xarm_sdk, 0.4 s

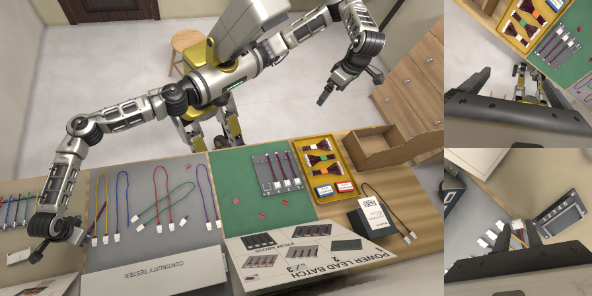R 211 -717 36, 2 -2 -100, -82 -57 0, 31. L 367 226 305, 0 0 -100, 0 -100 0, 110. Base. Camera 543 -455 914, -33 34 -88, 61 79 8
right.set_servo_cartesian([211.3, -717.1, 36.3, -179.9, -1.5, -55.3])
right.set_gripper_position(243)
left.set_servo_cartesian([367.2, 226.1, 305.2, 180.0, 0.0, 0.0])
left.set_gripper_position(850)
base.move(0.0, 0.0, 0.0)

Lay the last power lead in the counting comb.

right.set_servo_cartesian([209.9, -712.5, 34.2, -179.9, -1.5, -54.8])
right.set_gripper_position(219)
base.move(-0.1, 0.0, 0.0)
